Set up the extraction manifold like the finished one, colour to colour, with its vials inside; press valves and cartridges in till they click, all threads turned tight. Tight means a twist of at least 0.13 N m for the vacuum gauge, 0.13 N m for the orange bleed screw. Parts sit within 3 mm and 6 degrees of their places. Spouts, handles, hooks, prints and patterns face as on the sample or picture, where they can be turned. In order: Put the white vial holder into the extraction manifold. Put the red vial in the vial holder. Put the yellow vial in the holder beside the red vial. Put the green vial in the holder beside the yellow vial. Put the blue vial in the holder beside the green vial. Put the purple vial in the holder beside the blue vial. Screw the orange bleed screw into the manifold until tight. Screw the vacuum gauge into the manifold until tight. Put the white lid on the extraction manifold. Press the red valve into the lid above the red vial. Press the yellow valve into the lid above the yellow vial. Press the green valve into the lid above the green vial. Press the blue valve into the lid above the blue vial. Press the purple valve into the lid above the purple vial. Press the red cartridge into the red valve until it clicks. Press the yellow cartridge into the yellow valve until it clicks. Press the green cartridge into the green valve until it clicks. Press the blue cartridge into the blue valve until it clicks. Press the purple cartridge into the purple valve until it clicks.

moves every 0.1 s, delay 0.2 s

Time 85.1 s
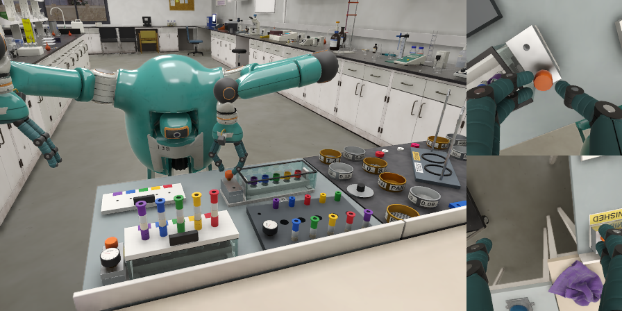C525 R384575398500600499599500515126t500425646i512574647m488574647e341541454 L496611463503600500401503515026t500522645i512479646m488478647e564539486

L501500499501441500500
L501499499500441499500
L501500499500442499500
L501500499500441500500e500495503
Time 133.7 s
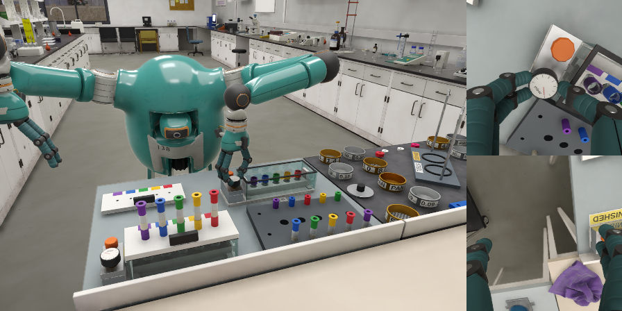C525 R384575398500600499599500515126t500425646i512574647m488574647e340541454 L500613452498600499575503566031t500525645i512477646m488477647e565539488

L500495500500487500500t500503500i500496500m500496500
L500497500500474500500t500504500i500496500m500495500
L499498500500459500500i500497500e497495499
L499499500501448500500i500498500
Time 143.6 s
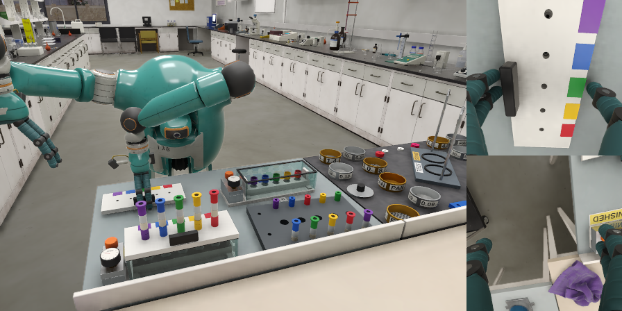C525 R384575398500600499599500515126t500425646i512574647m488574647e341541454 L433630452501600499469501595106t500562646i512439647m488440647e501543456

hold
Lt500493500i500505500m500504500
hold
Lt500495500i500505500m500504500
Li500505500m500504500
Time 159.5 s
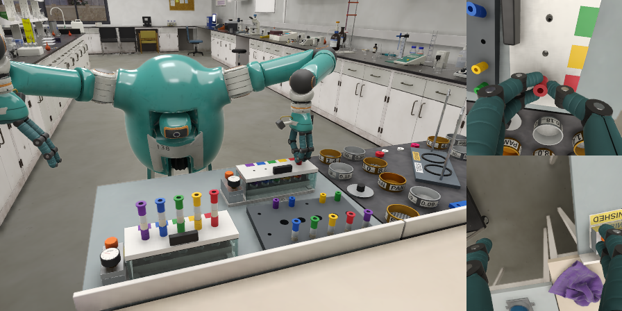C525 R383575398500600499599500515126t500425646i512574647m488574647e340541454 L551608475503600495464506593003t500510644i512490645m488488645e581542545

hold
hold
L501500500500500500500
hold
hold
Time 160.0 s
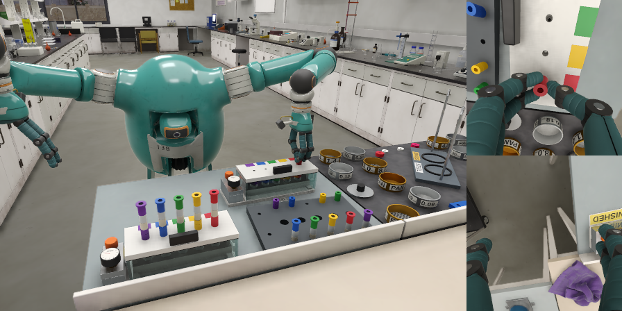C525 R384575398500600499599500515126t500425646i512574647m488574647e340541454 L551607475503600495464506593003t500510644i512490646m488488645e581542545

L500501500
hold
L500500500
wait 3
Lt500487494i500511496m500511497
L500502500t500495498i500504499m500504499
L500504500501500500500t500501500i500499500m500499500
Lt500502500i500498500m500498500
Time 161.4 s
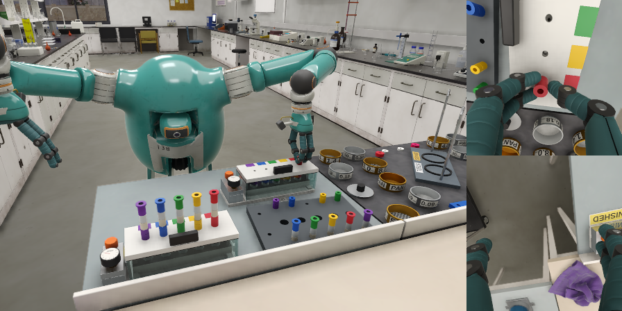C525 R384575398500600499599500515126t500425646i512574647m488574647e340541454 L551608475503600496464505593010t500513644i512487646m488485646e581542545

Lm500501500
Lt500502500i500498500m500501500
Lt500503501i500498500m500500501
L499499500i500498500m500499501
L499498500t500502501
L500495500m500499500
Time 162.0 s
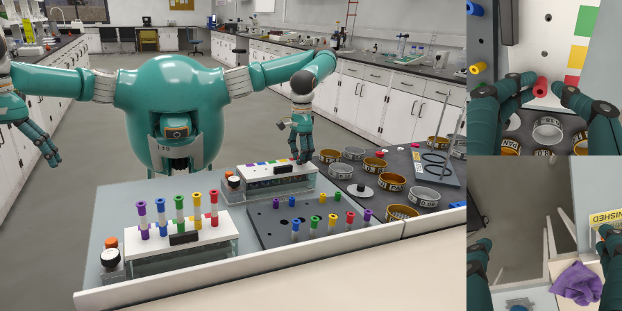C525 R384575398500600499599500515126t500425646i512574647m488574647e340541454 L551608475503600496464505593018t500518645i512483646m488483646e581542544

L500491500t500501500i500499500
L500486500
L501483499
L504482492
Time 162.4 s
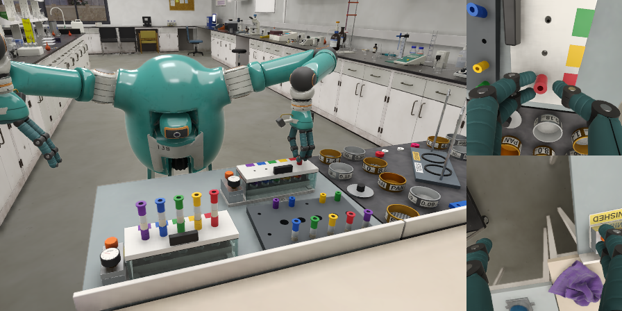C525 R384575398500600499599500515126t500425646i512574647m488574647e340541454 L551605475503600496464505593020t500519645i512482646m488482646e581542545

L508484483
L513498472500499500500
L518514462500498501500
L520525459
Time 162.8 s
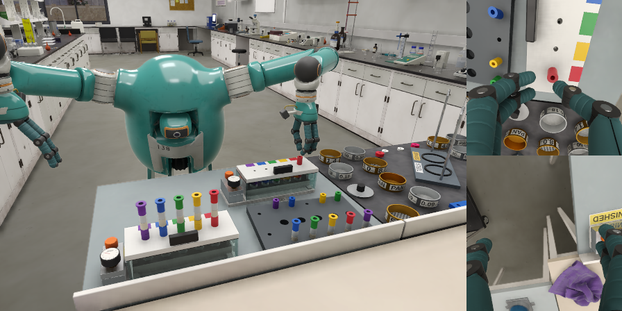C525 R384575398500600499599500515126t500425646i512574647m488574647e340541454 L553598470503600496464505593021t500519645i512481646m488482646e581541542

L519529460500498500500
L516529465500498500500
L514527471
L509522482
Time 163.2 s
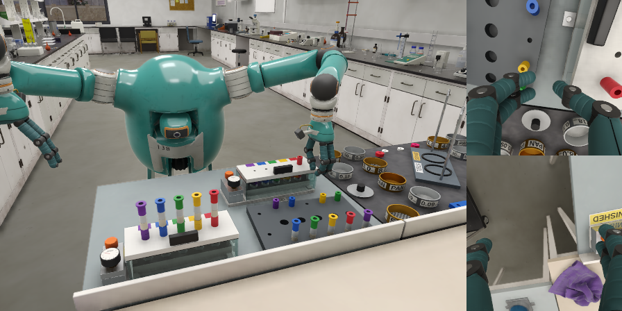C525 R384575398500600499599500515126t500425646i512574647m488574647e340541454 L561609453502600497461504592021t500519645i512481646m488482646e581540528

L504515491
L501508497
hold
hold
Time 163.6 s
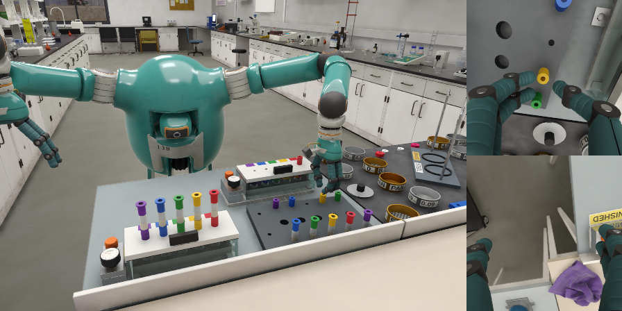C525 R384575398500600499599500515126t500425646i512574647m488574647e340541454 L565617446502600497461504592021t500519645i512481646m488482646e580542519

hold
L500505500e499497499
L500511500
L500513500
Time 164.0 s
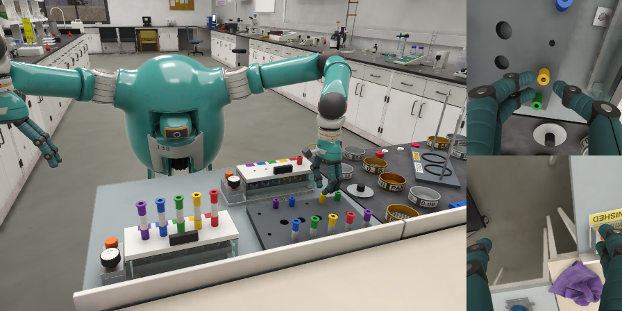C525 R384575398500600499599500515126t500425646i512574647m488574647e340541454 L565618446502600496461504592021t500519645i512481646m488482646e580541519

L500513501
L500508500500500501500
hold
hold
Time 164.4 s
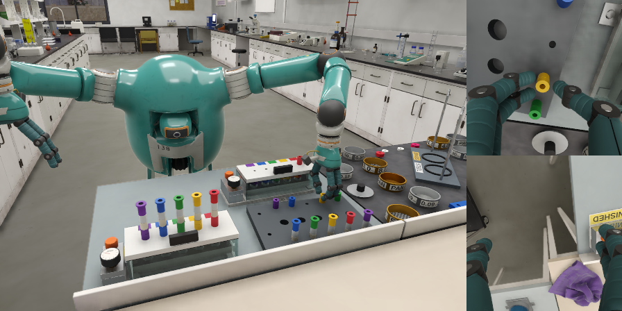C525 R384575398500600499599500515126t500425646i512574647m488574647e340541454 L565623446502600496461504592021t500519645i512481646m488482646e580542518

hold
Lt500495500i500505500m500505500
hold
Lt500495500
Lt500495500i500505500m500505500
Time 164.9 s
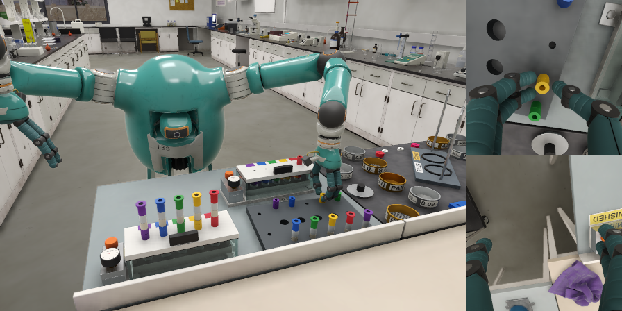C525 R384575398500600499599500515126t500425646i512574647m488574647e340541454 L565623446502600496461504592016t500517645i512484646m488484647e580542518

Lt500495500i500505500m500505500
L500500500500501500500t500501500i500505500m500501500
L500499500500500500500t500497499i500501499m500502499
L500497500t500493497i500504498m500505498
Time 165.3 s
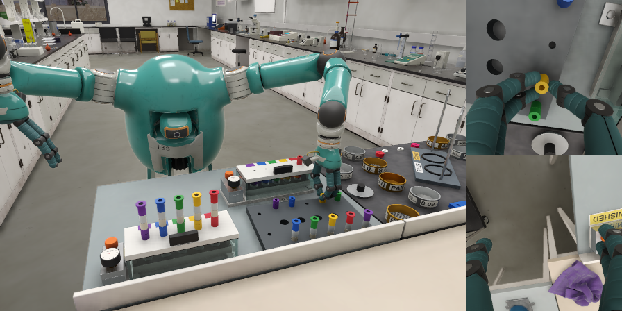C525 R384575398500600499599500515126t500425646i512574647m488574647e340541454 L565623446502600496461504592008t500513646i512488647m488488647e580542518

L500491500t500489495i500505497m500507497
L499485500t500492497i500504498m500505498
L498478502500501500500i500505498m500506498
L495471507500502500500
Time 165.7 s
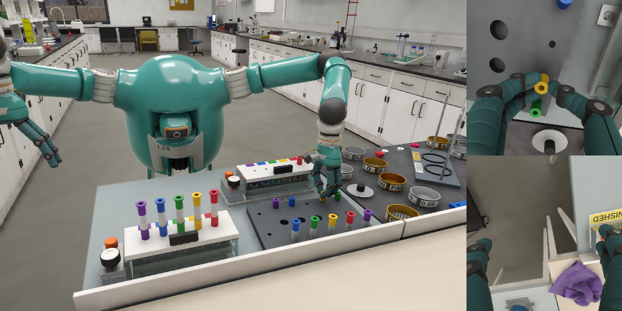C525 R384575398500600499599500515126t500425646i512574647m488574647e340541454 L565620446502600496461504592006t500511645i512488646m488488646e580542518

L487466517500504500500t500493497i500506498
L478466527500507500500
L472472535500508500500t500492497m500507498
L469481539501508500500t500491496i500507497m500508497
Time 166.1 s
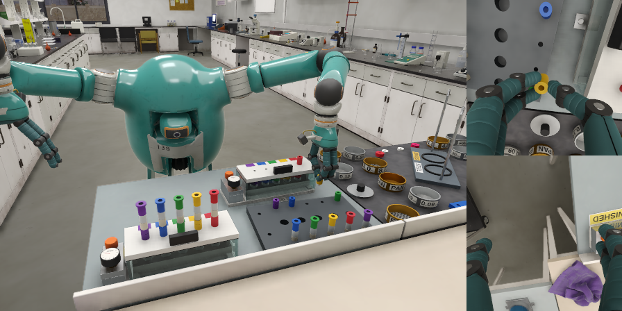C525 R384575398500600499599500515126t500425646i512574647m488574647e340541454 L559606453501600496467504594006t500511645i512488646m488488647e580539526

L470490539501507500500t500490496m500509497
L473497534501505500500
L481504523
L490508512
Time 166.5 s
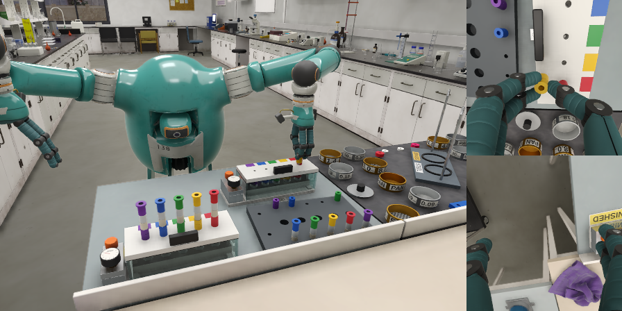C525 R384575398500600499599500515126t500425646i512574647m488574647e340541454 L546600469501600496476504597005t500511645i512489646m488489647e581540537

L496507504
hold
hold
L500500500500501500500
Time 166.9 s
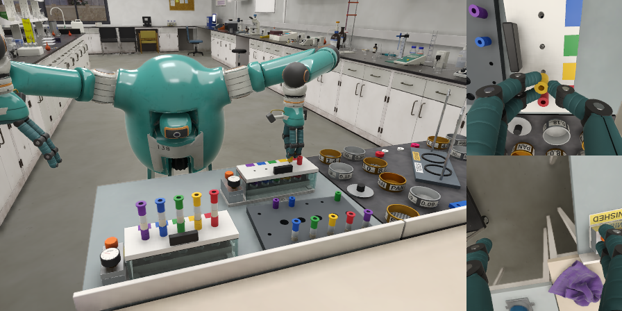C525 R384575398500600499599500515126t500425646i512574647m488574647e340541454 L543603472501600496477504597005t500511645i512489646m488489647e581540538

hold
hold
L498502499499500498500
L496504499499500497500
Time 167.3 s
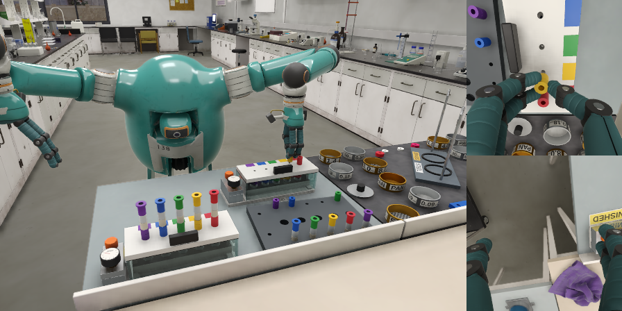C525 R384575398500600499599500515126t500425646i512574647m488574647e340541454 L543603472501600496478504597005t500511645i512489646m488489647e581540538

L497505499
L499505499
L500503500
hold
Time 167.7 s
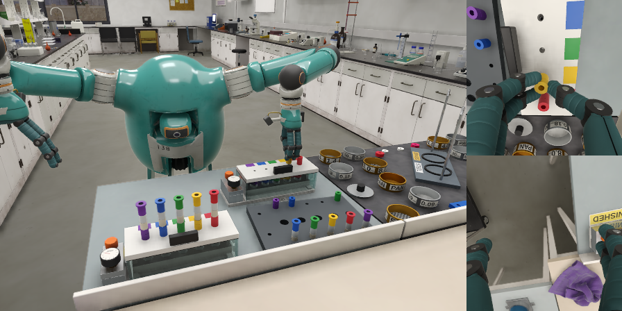C525 R384575398500600499599500515126t500425646i512574647m488574647e340541454 L542604472504600496478505597005t500511645i512489646m488489647e581540537

hold
L500501500
Lt500488495i500509497m500510495
L500504500t500482491i500513495m500515493
L500506501i500514495m500515493
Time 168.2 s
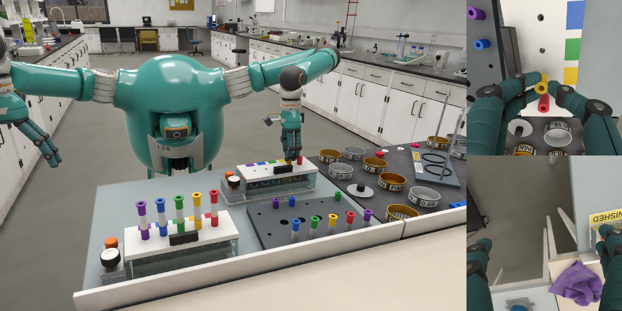C525 R384575398500600499599500515126t500425646i512574647m488574647e340541454 L542605472504600495478505597005t500511645i512489646m488489647e581540537

L501508501i500514494
L501511501
L501513501
L502514501
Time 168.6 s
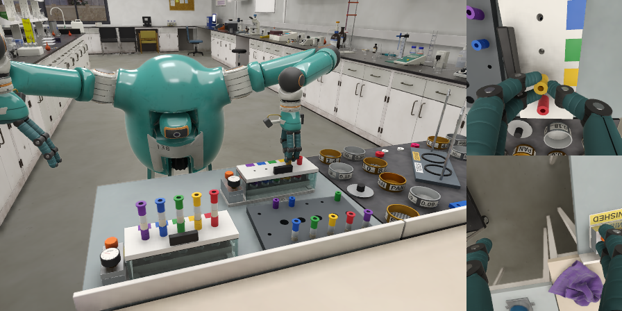C525 R384575398500600499599500515126t500425646i512574647m488574647e340541454 L542606472504600495478506597003t500510644i512489646m488490645e581540537

L501511501
L501511501
L501508500
L501504500
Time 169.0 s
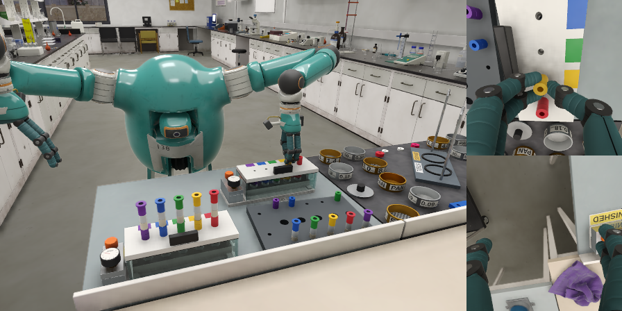C525 R383575398500600499599500515126t500425646i512574647m488574647e340541454 L542607472504600494478506597003t500509644i512489645m488491645e581540537

L500503500
hold
hold
hold
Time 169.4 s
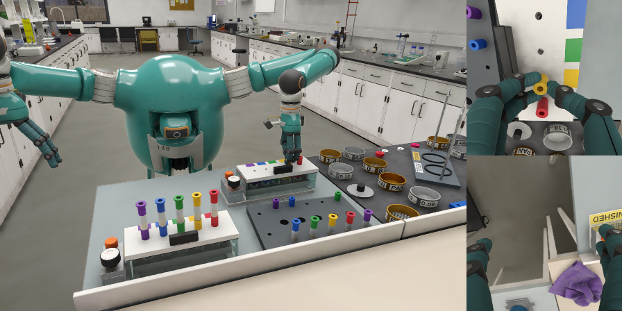C525 R384575398500600499599500515126t500425646i512574647m488574647e340541454 L542607472504600495478506597003t500509644i512489646m488491645e581540537

L500500500500500500500
hold
hold
hold
L500500500
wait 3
Lm500511495
L500501500t500492497i500507498m500505498
L500503499t500501500i500500501m500499500
L500504499t500502500i500498500m500498500
Lt500502500i500497500m500497500
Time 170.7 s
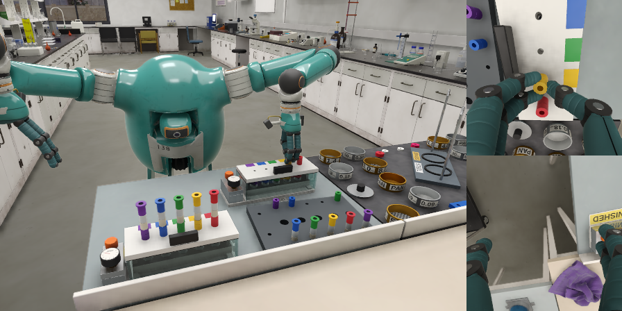C525 R384575398500600499599500515126t500425646i512574647m488574647e340541454 L542607472504600495478506597003t500510644i512488646m488491645e581540537

Lt500503500i500496500m500496500
Lt500505500i500495500m500493501
Lt500507500i500494500m500492501
Li500497500
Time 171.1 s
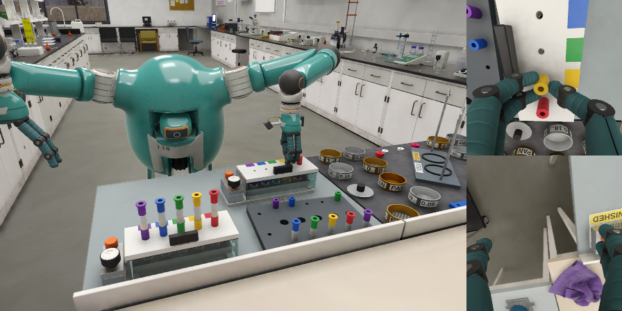C525 R384575398500600499599500515126t500425646i512574647m488574647e340541454 L543608472504600495478506597010t500513645i512485646m488488645e581540537

Lt500502501i500500501m500498501
hold
hold
L500499500
L500496500
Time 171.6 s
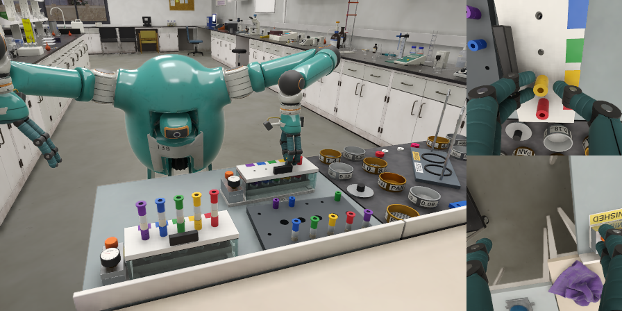C525 R384575398500600499599500515126t500425646i512574647m488574647e340541454 L542608472504600495478506597021t500519646i512482647m488482647e581540537

L500492500
L501488500
L500485500t500501500
L505482497501499500500
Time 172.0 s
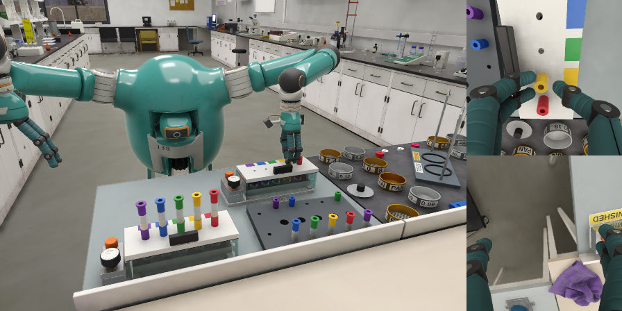C525 R384575398500600499599500515126t500425646i512574647m488574647e340541454 L542606472504600495478506597020t500519646i512482647m488482647e581540537

L514481490500497500500
L526492481500493500500
L537510474500489501500
L542523470500486501500
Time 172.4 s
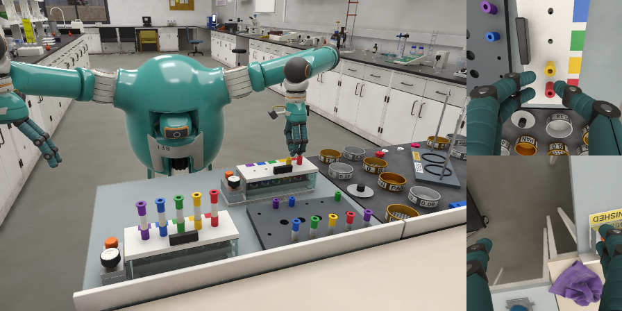C525 R384575398500600499599500515126t500425646i512574647m488574647e340541454 L549598468504600495472506596021t500520646i512482647m488482647e581539537

L544528470500484501500
L541528471500486501500
L538528473500490501500
L530524479499494500500
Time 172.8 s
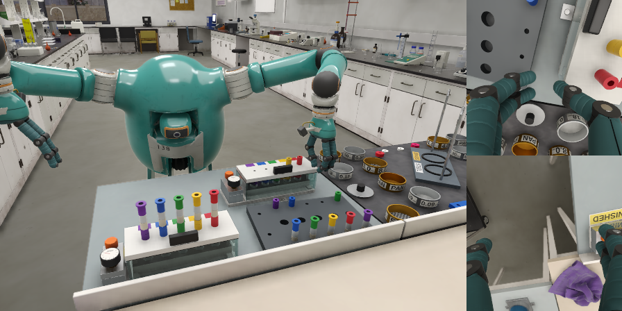C525 R384575398500600499599500515126t500425646i512574647m488574647e340541454 L565608457503600497454504589021t500520646i512482647m488482647e581540532

L519518487499497500500
L509510493
hold
hold
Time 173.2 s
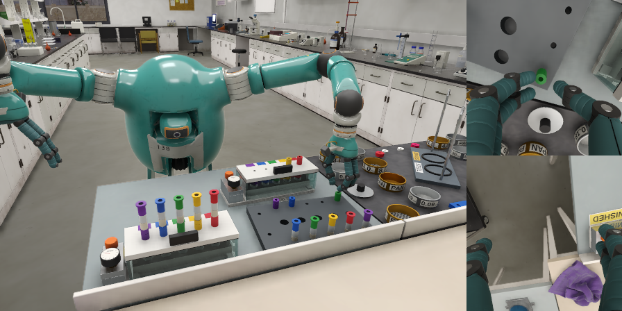C525 R384575398500600499599500515126t500425646i512574647m488574647e340541454 L576617449502600497447503585021t500520646i512482647m488482647e581542524

L500500500
L501503500
L501506500
L500511500
L500514499
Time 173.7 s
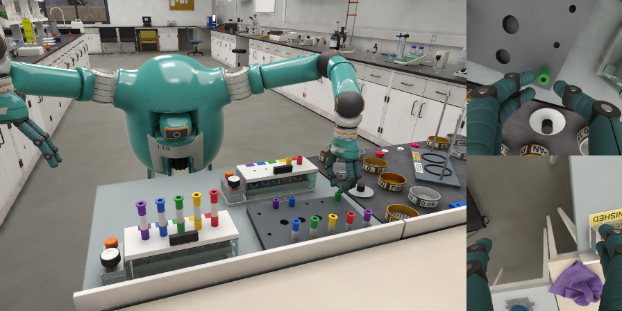C525 R384575398500600499599500515126t500425646i512574647m488574647e340541454 L577618449502600496447504585021t500520646i512482647m488482647e581543523

L500512499
L501508500
hold
L500501500
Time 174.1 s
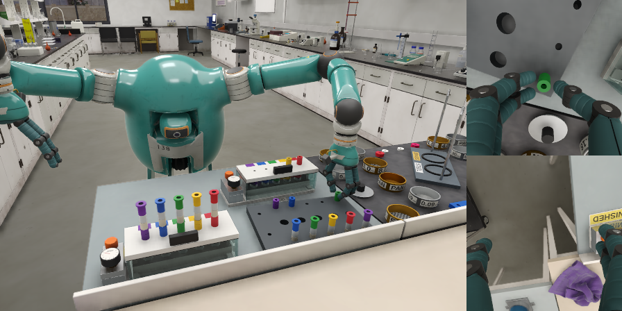C525 R384575398500600499599500515126t500425646i512574647m488574647e340541454 L577623448502600497448504585021t500520646i512482647m488482647e581544522

hold
hold
Lt500495500i500506500m500505500
hold
L500499500500501499500t500495500i500506500m500506500
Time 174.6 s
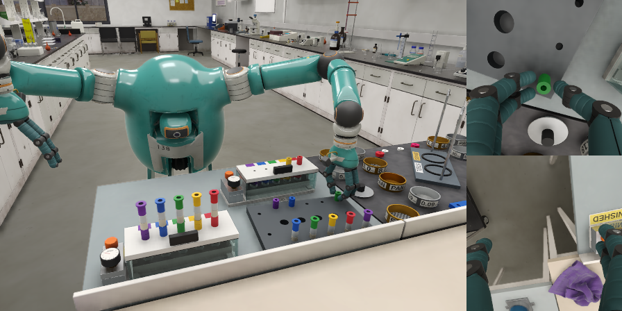C525 R384575398500600499599500515126t500425646i512574647m488574647e340541454 L577624448502600497448504585021t500520646i512482647m488482647e581544522

Lt500495500i500506500m500506500
Lt500494500i500504500m500506500
Lt500500499i500501499m500506500
L500499500t500497498i500504498m500502499
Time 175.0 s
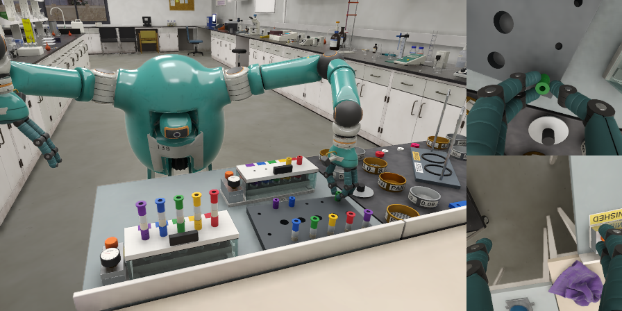C525 R384575398500600499599500515126t500425646i512574647m488574647e340541454 L577623448503600497448504586008t500514646i512488648m488489647e581544522

L500497500500499500500t500492496i500508497m500505497
L500491500t500490496
L499485501t500491497
L493479504500501500500m500505498
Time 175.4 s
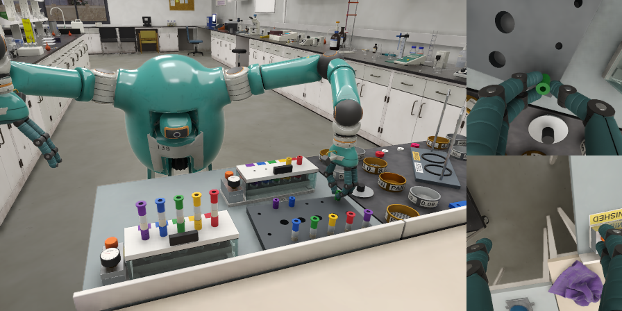C525 R384575398500600499599500515126t500425646i512574647m488574647e340541454 L577622448503600497448505585006t500513645i512490647m488490647e581544522

L484475508
L471472514500503500500i500507497
L462472519500506500500m500506498
L457473522501507500500i500508497
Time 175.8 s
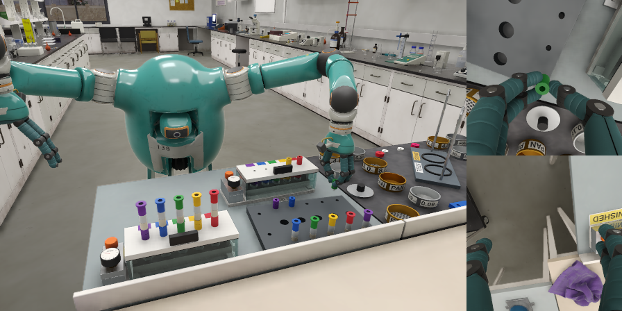C525 R384575398500600499599500515126t500425646i512574647m488574647e340541454 L572613451503600496449505586006t500513645i512490647m488490647e581542525

L454474523501507501500t500490496m500507497
L453476523500507501500t500489495i500509496m500508496
L453479523500507500500
L458493521501505500500m500507497
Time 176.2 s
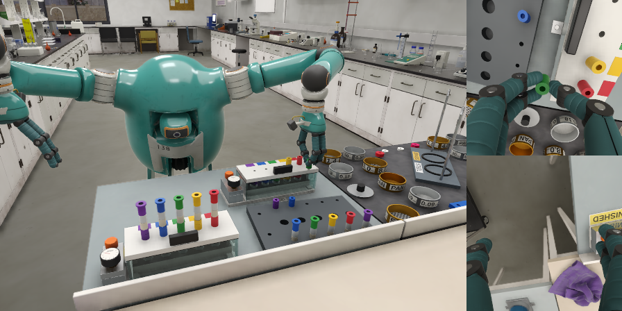C525 R384575398500600499599500515126t500425646i512574647m488574647e340541454 L553601460502600496458505591005t500513645i512490647m488490646e581540531

L464507518501504501500
L478514511
L492515504
L498510500
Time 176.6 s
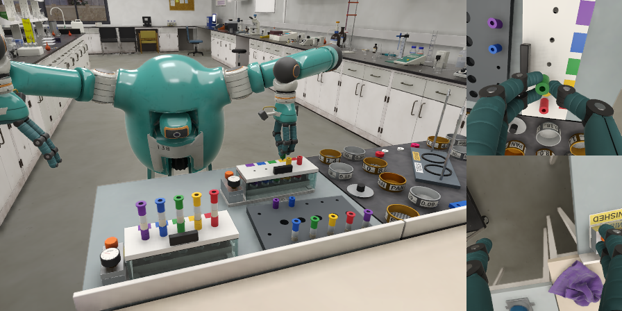C525 R384575398500600499599500515126t500425646i512574647m488574647e340541454 L536599469502600496465505594005t500512645i512490647m488490646e580539530

hold
hold
hold
L498503499
L496505498499500500500
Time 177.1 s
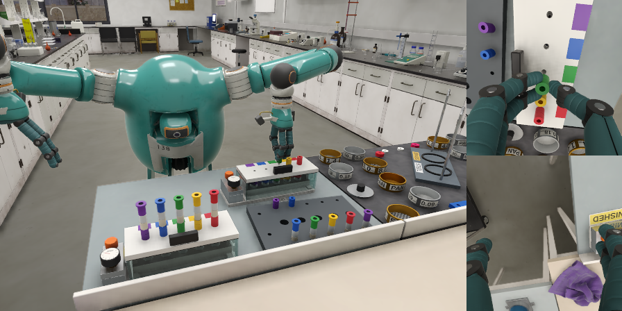C525 R384575398500600499599500515126t500425646i512574647m488574647e340541454 L534603469502600496465504594005t500512645i512490647m488490646e581539529

L496505498
L498504499
L500503500
L500503500
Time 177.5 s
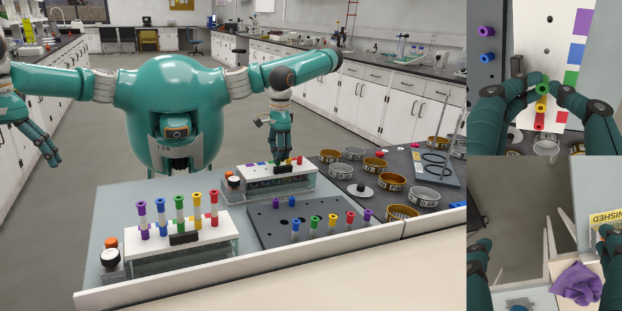C525 R384575398500600499599500515126t500425646i512574647m488574647e340541454 L533604469502600495465505593005t500512645i512490647m488490646e580539528

hold
hold
hold
L501504500t500485493i500513494m500511495
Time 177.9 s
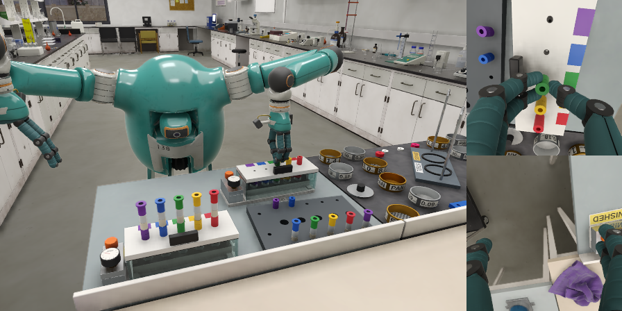C525 R384575398500600499599500515126t500425646i512574647m488574647e340541454 L533605469502600495465505593005t500512645i512490647m488490646e581540528

L501507500t500481491i500516493m500514494
L500509501501500499500
L501511501t500481491m500514494
L501514500
